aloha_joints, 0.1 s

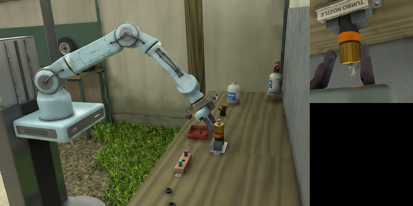R joints -19 60 -12 79 -6 9 21, 769 120 96, 57 -3 -82, 6 100 0, 45. Torso joints 525. Base. Camera 943 -940 534, -36 88 -30, 93 36 -7
[-0.326, 1.055, -0.208, 1.379, -0.111, 0.157, 0.366, 0.62, 0.525, 0.000, 0.000, 0.000]

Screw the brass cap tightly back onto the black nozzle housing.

[-0.299, 1.076, -0.190, 1.321, -0.126, 0.198, 0.342, 0.62, 0.525, 0.000, 0.000, 0.000]
